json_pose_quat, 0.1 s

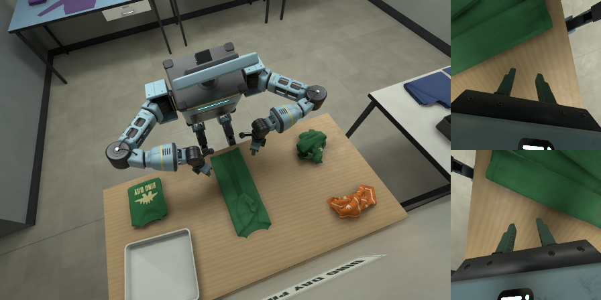R 393 -148 98, 0 11 -99, 81 58 6, 42. L 361 154 95, 0 -10 -100, -80 60 -6, 42. Base. Camera 876 -114 1131, -48 10 -87, 32 95 -7
{"right": {"position": [0.393, -0.148, 0.098], "rotation": [0.025, -0.453, -0.890, -0.046], "gripper": 0.042}, "left": {"position": [0.361, 0.154, 0.095], "rotation": [0.021, 0.448, -0.893, 0.045], "gripper": 0.042}, "base": [0.000, 0.000, 0.000]}

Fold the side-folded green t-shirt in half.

{"right": {"position": [0.378, -0.139, 0.089], "rotation": [0.034, -0.492, -0.868, -0.056]}, "left": {"position": [0.349, 0.142, 0.086], "rotation": [0.027, 0.490, -0.870, 0.052]}}
